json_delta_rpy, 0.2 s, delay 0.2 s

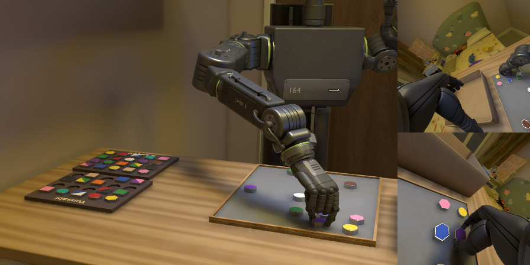R 689 -138 23, 0 0 -100, 83 56 0, 12, tips 13 22 104, 13 58 105, 5 37 56, -8 35 50, -18 34 45. L 510 56 373, 0 0 -100, -100 0 0, 81, tips 13 10 103, 18 -89 104, 3 -90 105, -11 -90 102, -24 -88 86. Base. Camera 1631 -427 415, -97 5 -23, 5 100 1

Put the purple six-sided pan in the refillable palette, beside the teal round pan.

{"right": {"position": {"x": -9.2, "y": -21.0, "z": 10.6}, "rotation": {"roll": 0.0, "pitch": 0.0, "yaw": -4.7}, "grip": 0.00}}
